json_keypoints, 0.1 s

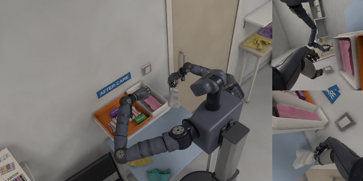R 539 -186 364, 0 0 -100, 82 57 0, 0, tips 16 40 123, 21 56 126, 4 54 124, -13 50 122, -27 53 109. L 507 131 557, 71 -50 -50, 57 82 0, 38, tips 14 -21 124, 21 -74 125, 4 -74 126, -12 -74 122, -27 -75 109. Base. Camera -460 776 1763, 60 -37 -71, -63 -77 -13
{"right": {"points": [538.5, -185.5, 483.7, 530.6, -191.3, 363.7, 547.0, -179.8, 363.8], "thumb": [16.1, 40.4, 123.2], "index": [20.9, 56.0, 125.6], "middle": [3.7, 53.8, 124.3], "ring": [-12.7, 50.2, 121.9], "little": [-27.0, 52.6, 109.5]}, "left": {"points": [421.6, 190.7, 616.8, 523.5, 154.9, 557.0, 490.0, 107.1, 557.0], "thumb": [14.4, -20.5, 124.3], "index": [21.1, -74.0, 125.4], "middle": [4.1, -74.0, 125.6], "ring": [-12.5, -73.8, 121.5], "little": [-27.0, -75.5, 109.3]}, "base": [0.0, 0.0, 0.000]}

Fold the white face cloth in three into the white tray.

{"right": {"points": [538.5, -185.5, 483.9, 530.4, -191.4, 363.9, 547.1, -179.7, 363.9], "thumb": [16.1, 48.7, 120.1], "index": [20.1, 49.9, 123.1], "middle": [3.8, 52.5, 123.7], "ring": [-12.7, 50.1, 121.9]}, "left": {"points": [421.5, 190.8, 616.8, 523.6, 155.1, 557.1, 489.9, 107.1, 557.0], "thumb": [14.6, -20.7, 124.4], "index": [21.0, -73.6, 125.3], "middle": [4.1, -74.1, 125.6], "ring": [-12.5, -73.9, 121.5], "little": [-27.1, -75.2, 109.3]}}
